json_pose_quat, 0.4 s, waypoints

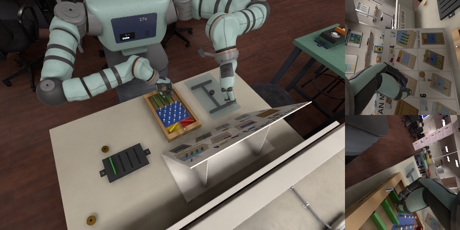R 380 56 35, 33 6 -94, -20 98 -1, 0, tips 13 32 104, 18 44 105, 4 44 105. L 601 195 224, 22 41 -88, -88 48 0, 14, tips 12 -26 105, 18 -52 105, 4 -52 105. Base. Camera 868 -126 653, -51 23 -83, 35 93 4
{"right": {"position": [0.380, 0.056, 0.035], "rotation": [0.170, -0.100, 0.980, 0.014], "gripper": 0.000, "thumb": [0.013, 0.032, 0.104], "index": [0.018, 0.044, 0.105], "middle": [0.004, 0.044, 0.105]}, "left": {"position": [0.601, 0.195, 0.224], "rotation": [0.208, -0.493, 0.836, 0.125], "gripper": 0.014, "thumb": [0.012, -0.026, 0.105], "index": [0.018, -0.052, 0.105], "middle": [0.004, -0.052, 0.105]}, "base": [0.000, 0.000, 0.000]}

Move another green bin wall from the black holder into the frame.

{"right": {"position": [0.378, 0.055, 0.033], "rotation": [0.160, -0.101, 0.982, 0.012], "thumb": [0.014, 0.040, 0.101], "index": [0.017, 0.039, 0.103], "middle": [0.004, 0.041, 0.104]}, "left": {"gripper": 0.013}}
